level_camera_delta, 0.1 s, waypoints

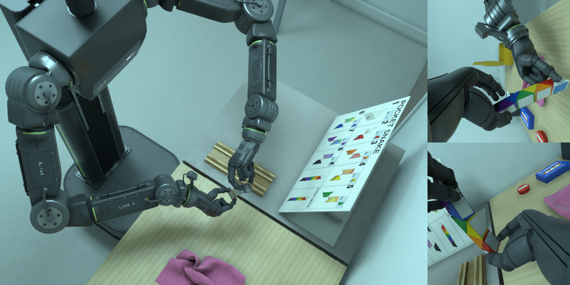R 113 1185 453, 74 39 55, 51 22 -84, 10, tips 13 23 104, 13 54 106, 5 38 53, -9 36 47, -18 35 43. L 142 1088 453, 28 68 -68, 82 20 53, 26, tips 13 -21 104, 20 -60 105, 5 -60 104, -8 -34 55, -18 -33 49. Base. Camera 1292, 5 88 47, 100 -5 0

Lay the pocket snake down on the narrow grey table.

R500500500500499499490t501514496i503486495m500500500r501499501l501499500 L502504495500500500502t500500500i500500500m500500501r500499499l500500501 B500501500
